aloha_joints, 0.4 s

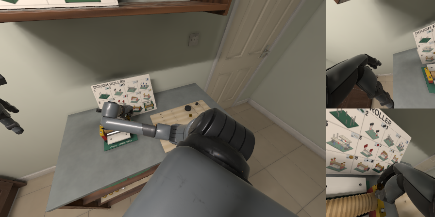R joints 19 23 -26 94 -9 -103 92, 571 -285 130, 1 0 -100, 38 -93 0, 17, tips 16 30 123, 25 64 124, 6 63 124, -14 43 56. L joints 92 57 -67 92 -107 79 -124, 604 59 431, 0 0 -100, -100 0 0, 96, tips 17 13 122, 29 -106 123, 6 -107 125, -18 -107 121. Torso joints 756. Base. Head -53 47. Camera 98 -63 710, 41 -54 -73, -80 -61 0
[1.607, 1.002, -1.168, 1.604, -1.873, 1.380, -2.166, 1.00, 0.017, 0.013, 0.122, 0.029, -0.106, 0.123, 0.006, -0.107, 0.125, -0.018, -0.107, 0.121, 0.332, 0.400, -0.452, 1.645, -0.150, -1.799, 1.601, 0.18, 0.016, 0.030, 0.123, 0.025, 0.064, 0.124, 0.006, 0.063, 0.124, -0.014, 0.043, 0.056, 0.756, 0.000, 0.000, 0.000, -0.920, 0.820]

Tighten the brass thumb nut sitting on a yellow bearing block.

[1.606, 1.002, -1.168, 1.603, -1.874, 1.379, -2.166, 1.00, 0.017, 0.013, 0.122, 0.029, -0.106, 0.123, 0.006, -0.107, 0.125, -0.018, -0.107, 0.121, 0.178, 0.674, -0.452, 1.879, 0.142, -1.331, 1.020, 0.24, 0.016, 0.028, 0.123, 0.025, 0.067, 0.124, 0.006, 0.067, 0.124, -0.013, 0.043, 0.056, 0.756, 0.000, 0.000, 0.000, -0.920, 0.820]
